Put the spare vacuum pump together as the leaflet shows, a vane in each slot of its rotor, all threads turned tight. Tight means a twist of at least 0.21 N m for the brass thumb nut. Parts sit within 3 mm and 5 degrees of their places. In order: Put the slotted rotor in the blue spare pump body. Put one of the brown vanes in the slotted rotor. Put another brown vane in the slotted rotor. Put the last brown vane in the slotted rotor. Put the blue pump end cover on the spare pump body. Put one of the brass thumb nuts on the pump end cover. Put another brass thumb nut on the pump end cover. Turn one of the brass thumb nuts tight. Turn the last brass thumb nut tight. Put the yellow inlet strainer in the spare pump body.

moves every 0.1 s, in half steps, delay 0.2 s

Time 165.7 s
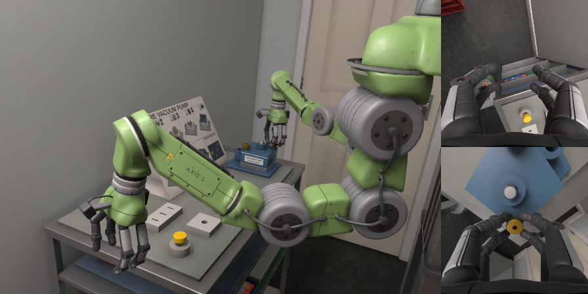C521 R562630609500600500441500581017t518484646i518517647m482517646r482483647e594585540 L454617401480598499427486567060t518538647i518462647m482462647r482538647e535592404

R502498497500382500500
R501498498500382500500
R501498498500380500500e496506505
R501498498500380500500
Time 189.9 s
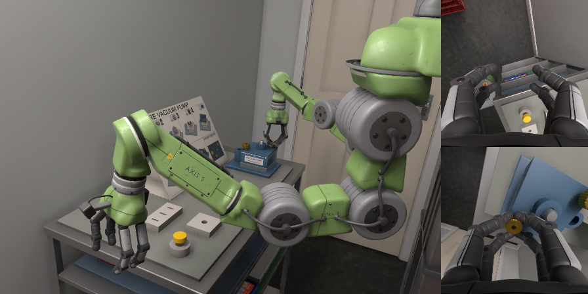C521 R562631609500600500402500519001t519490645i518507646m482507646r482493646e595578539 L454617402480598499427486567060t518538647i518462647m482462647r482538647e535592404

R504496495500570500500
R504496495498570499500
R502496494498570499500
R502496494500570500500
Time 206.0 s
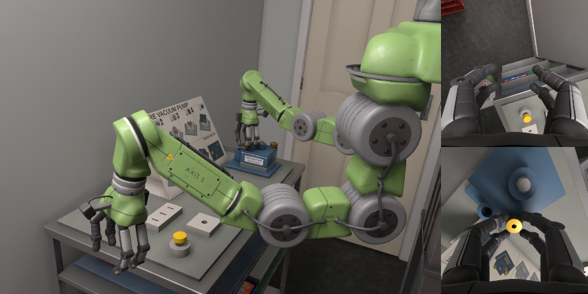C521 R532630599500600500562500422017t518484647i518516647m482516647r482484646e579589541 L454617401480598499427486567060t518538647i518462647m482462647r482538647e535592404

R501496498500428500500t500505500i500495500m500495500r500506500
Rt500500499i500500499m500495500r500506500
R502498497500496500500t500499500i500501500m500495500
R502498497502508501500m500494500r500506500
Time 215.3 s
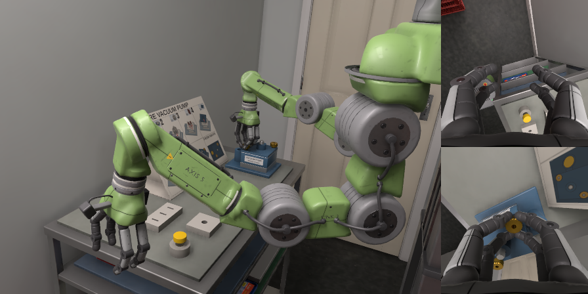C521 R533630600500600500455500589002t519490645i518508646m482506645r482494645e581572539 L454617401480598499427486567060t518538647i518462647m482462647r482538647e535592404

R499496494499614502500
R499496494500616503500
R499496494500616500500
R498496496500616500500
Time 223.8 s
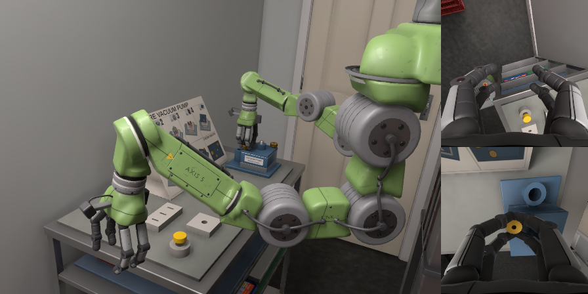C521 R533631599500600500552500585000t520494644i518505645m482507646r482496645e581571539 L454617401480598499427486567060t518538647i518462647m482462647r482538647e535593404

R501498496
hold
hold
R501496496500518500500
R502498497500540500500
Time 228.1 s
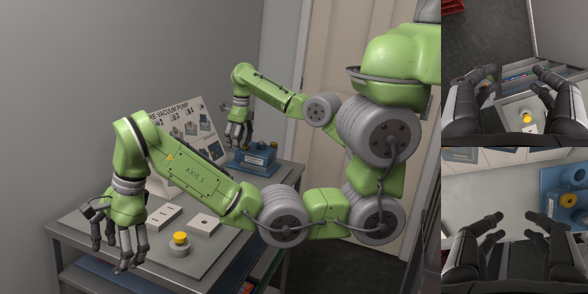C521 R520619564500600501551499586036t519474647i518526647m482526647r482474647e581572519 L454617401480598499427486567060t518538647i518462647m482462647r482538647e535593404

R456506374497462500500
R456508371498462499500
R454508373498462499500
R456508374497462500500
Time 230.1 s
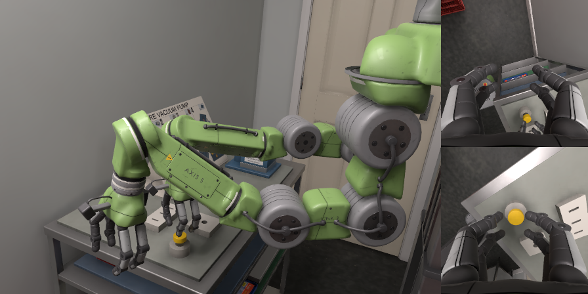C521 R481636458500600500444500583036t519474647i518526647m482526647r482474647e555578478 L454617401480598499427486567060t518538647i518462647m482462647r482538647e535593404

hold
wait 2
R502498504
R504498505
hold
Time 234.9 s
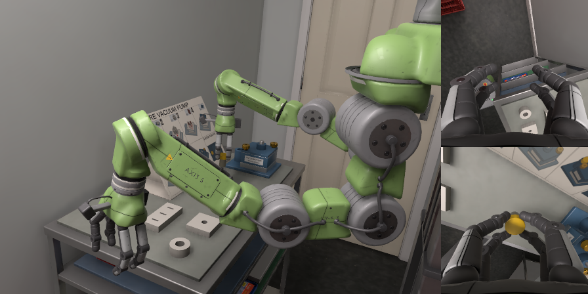C521 R511622558500600499509501600013t519486646i518516646m482516646r482486646e576572520 L454617401480598499427486567060t518538647i518462647m482462647r482538647e535593404

R540494626503524500500
R540496626503524500500
R540498626502524501500
R537500622502524501500
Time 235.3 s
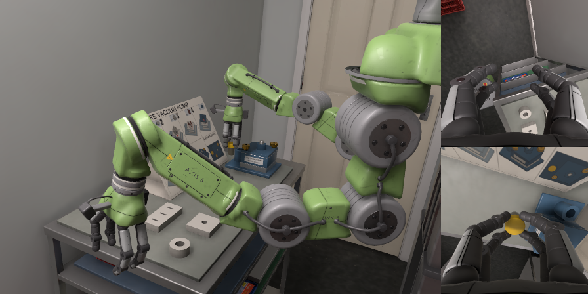C521 R519621584500600499526501597013t519486646i518516646m482516646r482486646e575568535 L454617401480598499427486567060t518538647i518462647m482462647r482538647e535593404

R536506610502522501500
R527514584504518501500
R519520559504512501500
R509526529
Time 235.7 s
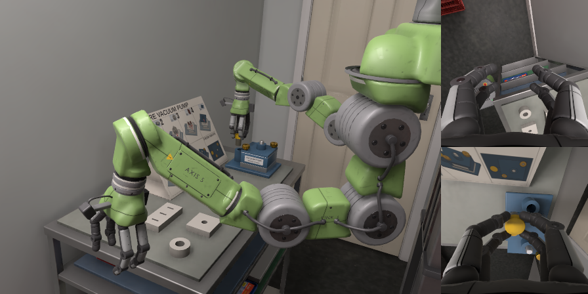C521 R527623609500600498542502591013t519487646i518516646m482516646r482486646e574564550 L454617401480598499427486567060t518538647i518462647m482462647r482538647e535593404

R501528506502502501500
R498518496t499503499i501494498m501494498r501505498
Ri501495499m501495499r501504499e498552499
Rr501504499e498548499
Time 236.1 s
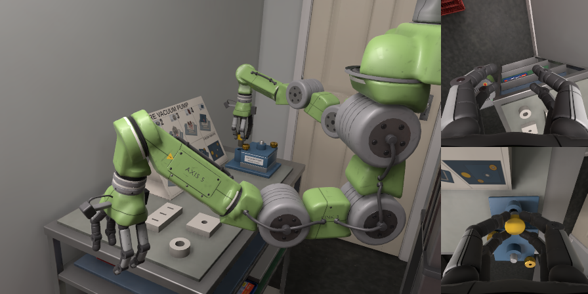C521 R528628615500600499546501589013t519487646i518516646m482516646r482486646e574566552 L454617401480598499427486567060t518538647i518462647m482462647r482538647e535593404

R502500497m501495498
R502500497i501495498m501495498
R501502496503500500500
R499506492
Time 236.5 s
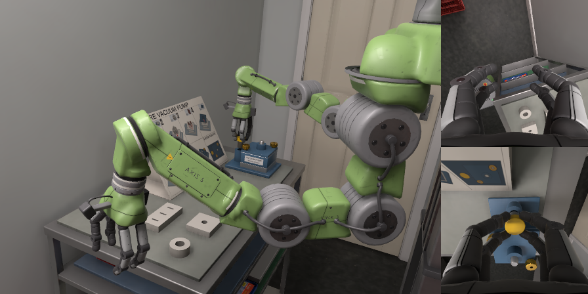C521 R528629614499600500545501589014t518486646i518516647m482516646r482486646e574566552 L454617401480598499427486567060t518538647i518462647m482462647r482538647e535593404

hold
hold
hold
hold
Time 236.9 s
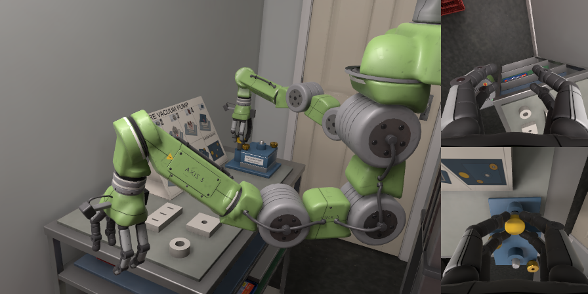C521 R528630614500600501545500589013t518486646i518516646m482516646r482486647e574567551 L454617401480598499427486567060t518538647i518462647m482462647r482538647e535593404

hold
hold
R501498496
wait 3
R503498500498500499500
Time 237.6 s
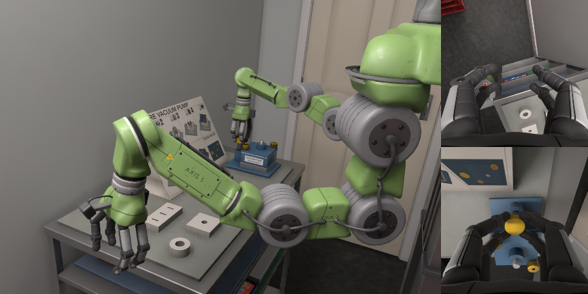C521 R527630613500600501545500589013t518486646i518516646m482516646r482486647e574567551 L454617401480598499427486567060t518538647i518462647m482462647r482538647e535593404

hold
R503496500
hold
hold
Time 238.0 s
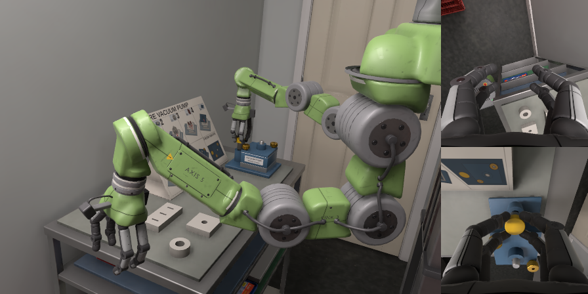C521 R528629614500600500545500589013t518486646i518516646m482516646r482486647e574567552 L454617401480598499427486567060t518538647i518462647m482462647r482538647e535593404

hold
R501502498501502498500
R501504498
R501508498
R502512497
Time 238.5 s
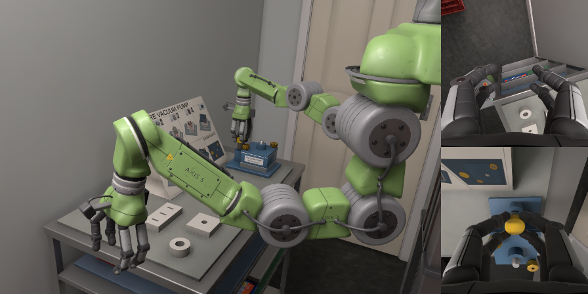C521 R528630614501600500546499589013t518486646i518516646m482516646r482486647e573567552 L454617401480598499427486567060t518538647i518462647m482462647r482538647e535593404

R504516498
R502518497
R501520498
R501520498
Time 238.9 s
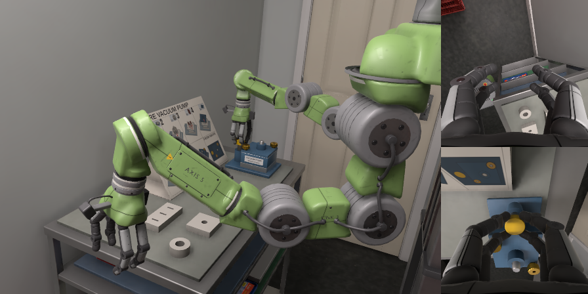C521 R528634614501600500546499589013t518486646i518516646m482516646r482486647e573569552 L454617401480598499427486567060t518538647i518462647m482462647r482538647e535593404

R501518498
R502516497
hold
hold
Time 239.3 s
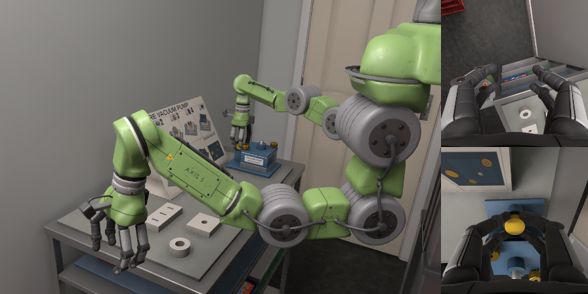C521 R528638614501600500546499589013t518486646i518516646m482516646r482486647e573571552 L454617401480598499427486567060t518538647i518462647m482462647r482538647e535593404

hold
R501500498t500502500i500497499m500496499r500504499
Rt500501500i500499500m500499500r500501500
Rt500499500i500501500m500501500r500499500
Ri500501500m500501500r500498500
Rt500498500i500502500m500502500r500497500
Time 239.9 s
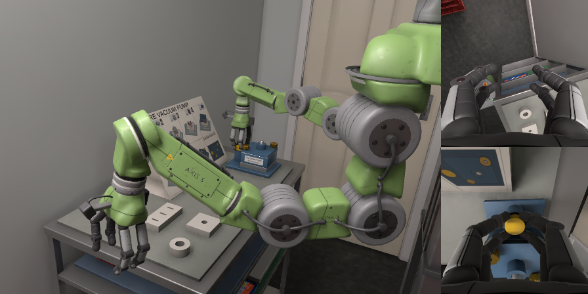C521 R528638614501600500546499589015t519485647i518516646m482516647r482486647e573571552 L454617401480598499427486567060t518538647i518462647m482462647r482538647e535593404

Rt500497500i500503500m500503500r500497500
Rt500493500i500507500m500507500r500492500
Rt500492499i500509500m500508500r500491500
Rt500495499i500509500m500509500
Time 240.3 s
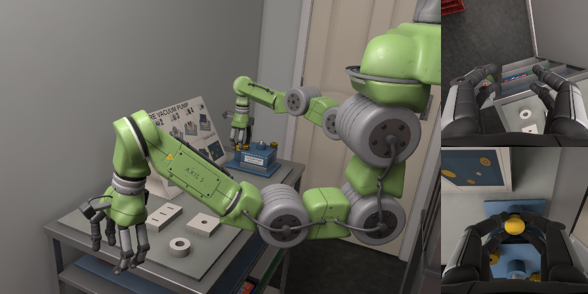C521 R528638614501600500546499589024t519480647i518520646m482520646r482481646e573571552 L454617401480598499427486567060t518538647i518462647m482462647r482538647e535593404

Rt500498500i500502500m500502500r500497500
Rm500499500
Ri500497500r500501500
R502494497
R502484497
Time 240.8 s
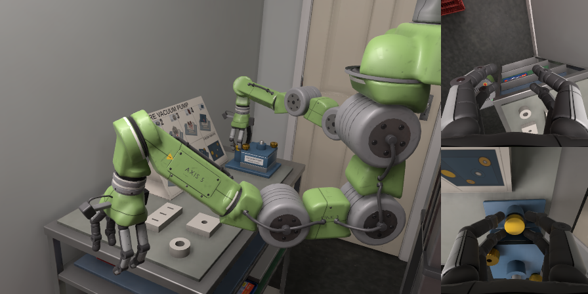C521 R528638614501600500546499589031t519477647i518524646m482524646r482476646e573571552 L454617401480598499427486567060t518538647i518462647m482462647r482538647e535593404

R501470498
R501458498
R501452496502500501500t500497500i500503500m500503500r500497500
R491448481509502511500t500491500i500509500m500509500r500491500
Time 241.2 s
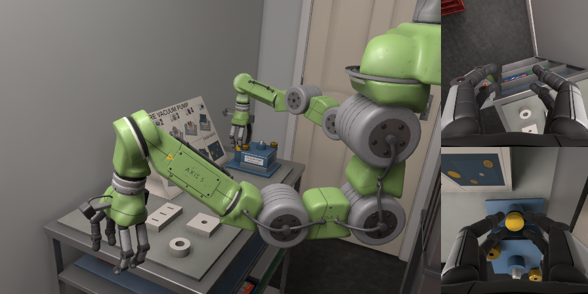C521 R528633614501600500546499589030t519477647i518523646m482523646r482477646e573568552 L454617401480598499427486567060t518538647i518462647m482462647r482538647e535593404

R479448457515504523500t500486500i500514500m500514500r500486500
R465458432521506533500t500488500i500513500m500512500r500488500
R452466413524508538500r500492500
R443476399524508542500
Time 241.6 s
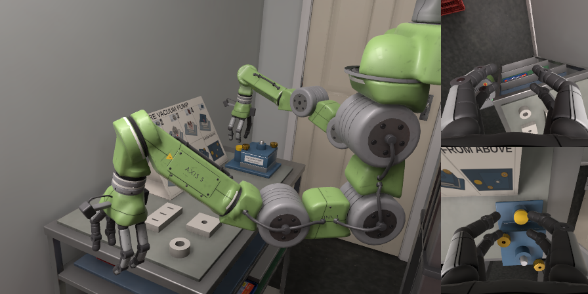C521 R523623607487598511549497587054t519465647i518534646m482534646r482466646e579572540 L454617401480598499427486567060t518538647i518462647m482462647r482538647e535593404

R436478394524508545500
R439478401524506545500
R446478411522506541500
R459480428518504533500
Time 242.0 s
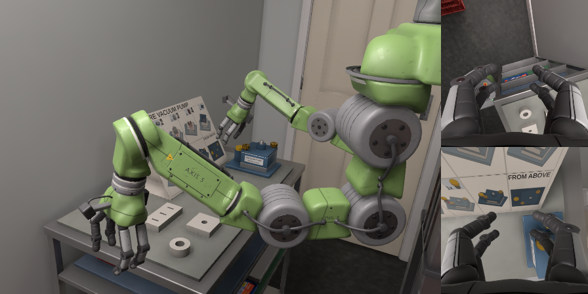C521 R509618586459586530555497584060t519462647i518538646m482537646r482462646e590585518 L454617401480598499427486567060t518538647i518462647m482462647r482538647e535592404

R469484445513502527500
R482490470507502518500
Re485566507
R498500499
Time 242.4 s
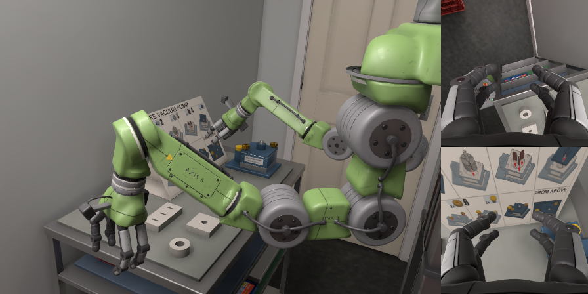C521 R502614575444573539557500582060t519462647i518538646m482537646r482462646e597591508 L454617401480598499427486567060t518538647i518462647m482462647r482538647e535593404

hold
hold
hold
hold
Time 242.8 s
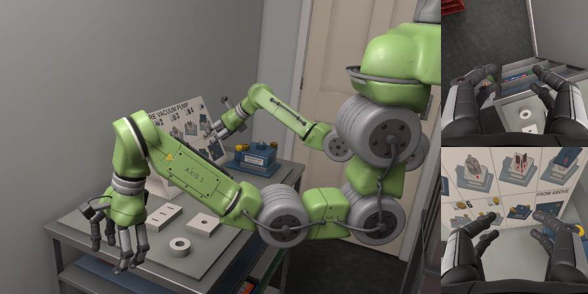C521 R501614575444573539557500582060t519462647i518538646m482537646r482462646e597591508 L454617401480598499427486567060t518538647i518462647m482462647r482538647e535593404

hold
hold
hold
hold
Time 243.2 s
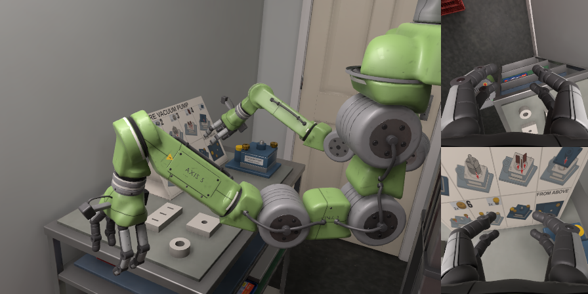C521 R501614575444573539557500582060t519462647i518538646m482537646r482462646e597591508 L454617401480598499427486567060t518538647i518462647m482462647r482538647e535593404

hold
hold
hold
hold
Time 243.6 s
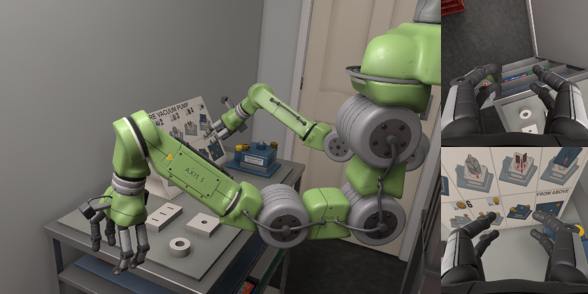C521 R501614575444573539557500582060t519462647i518538646m482537646r482462646e597591508 L454617401480598499427486567060t518538647i518462647m482462647r482538647e535593404

done
